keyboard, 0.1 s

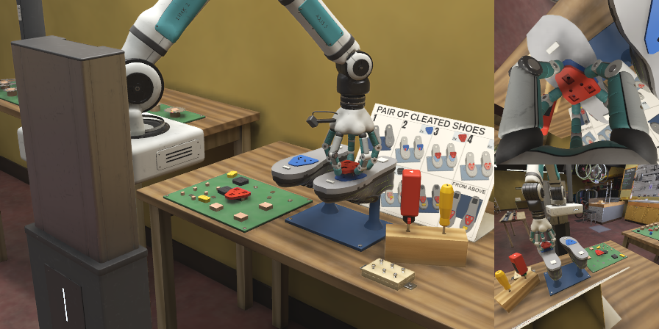R 245 599 1597, 0 100 0, 72 0 70, 72, tips 0 -46 147, 33 -12 145, 25 35 146, -26 35 147, -32 -11 144. Base. Camera 809, -1 35 94, 100 2 0

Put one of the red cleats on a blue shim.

> f4 x15
